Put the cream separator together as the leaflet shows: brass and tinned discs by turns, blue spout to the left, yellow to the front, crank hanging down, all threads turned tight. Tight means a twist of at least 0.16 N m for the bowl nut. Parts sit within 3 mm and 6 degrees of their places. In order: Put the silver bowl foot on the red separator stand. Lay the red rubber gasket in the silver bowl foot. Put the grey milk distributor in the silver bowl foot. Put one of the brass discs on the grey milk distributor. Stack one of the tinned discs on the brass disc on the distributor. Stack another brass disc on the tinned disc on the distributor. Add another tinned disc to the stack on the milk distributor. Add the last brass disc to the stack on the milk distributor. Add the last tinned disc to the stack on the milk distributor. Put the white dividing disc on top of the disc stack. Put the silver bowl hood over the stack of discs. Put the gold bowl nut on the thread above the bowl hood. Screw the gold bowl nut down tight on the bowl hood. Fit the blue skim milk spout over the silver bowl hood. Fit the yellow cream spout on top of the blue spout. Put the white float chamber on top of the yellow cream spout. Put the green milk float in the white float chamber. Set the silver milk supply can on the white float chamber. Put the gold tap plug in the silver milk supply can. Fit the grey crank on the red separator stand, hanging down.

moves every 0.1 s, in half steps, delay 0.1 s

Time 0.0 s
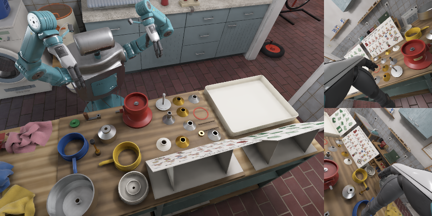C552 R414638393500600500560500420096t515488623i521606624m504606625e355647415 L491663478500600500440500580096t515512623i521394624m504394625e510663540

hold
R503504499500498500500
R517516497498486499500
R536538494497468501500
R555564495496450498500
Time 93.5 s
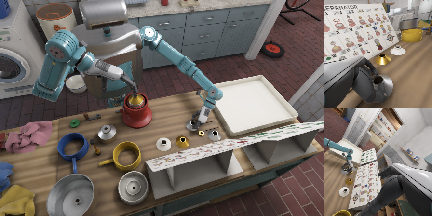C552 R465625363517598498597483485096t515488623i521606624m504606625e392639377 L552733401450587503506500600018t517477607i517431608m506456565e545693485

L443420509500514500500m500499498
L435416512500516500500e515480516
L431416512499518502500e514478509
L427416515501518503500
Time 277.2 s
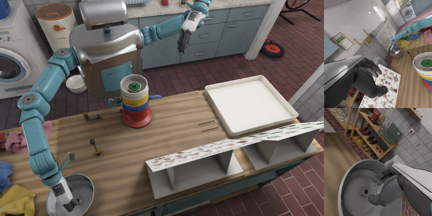C552 R413717295495599510545511411040t515519625i524574626m507574626e367664374 L526615417493598484541518589037t515479624i524427625m507427625e546623494

R500574500e510534502
R500558500e510526502
R502540501
R500520500
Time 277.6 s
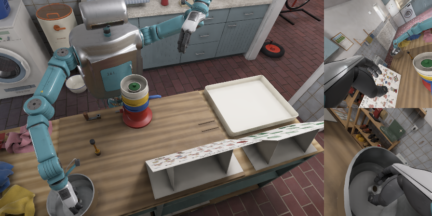C552 R413731295495599510545511411040t515519625i524574626m507574626e369670374 L526615417493598484541518589037t515479624i524427625m507427625e546623494

hold
hold
R500500500t500505500i500496500m500496500
Rt500507500i500494500m500494500
Ri500494500m500494500
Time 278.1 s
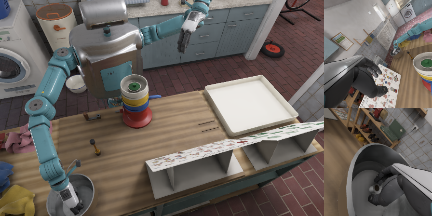C552 R413733295495599509545511411038t515520625i524573626m507573626e370671374 L526615417493598484541518589037t515479624i524427625m507427625e546623495

Rt500506500i500494500m500494500
Rt500505500i500494500m500494500
Rt500505500i500494500m500493500
Rt500505500i500494500m500499499
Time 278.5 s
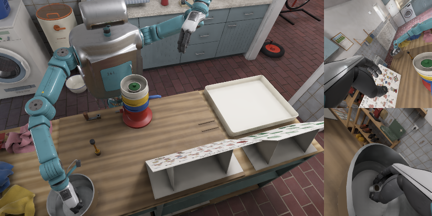C552 R413733295495599509545511411023t515528625i524565626m507566626e370671374 L526615417493598484541518589037t515479624i524427625m507427625e546623495

Rt501510497i499495498m499494497
Rt502521493i498491497m499489495
Rt502522492i498490496
Rt502519493i498491497
hold
